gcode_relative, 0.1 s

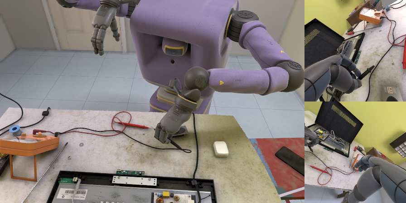R 526 -107 271, 0 0 -100, 100 0 0, 83, tips 17 -11 104, 26 92 107, 7 92 107. L 642 173 74, -3 1 -100, -96 27 3, 5, tips 17 -30 106, 26 -50 107, 7 -50 107. Camera 1064 341 610, -67 -35 -65, -47 88 0

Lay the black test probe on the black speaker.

T2 G91 G1 X-15.1 Y2.3 Z-1.0 A0.0 B-0.1 C-3.6 S0.0
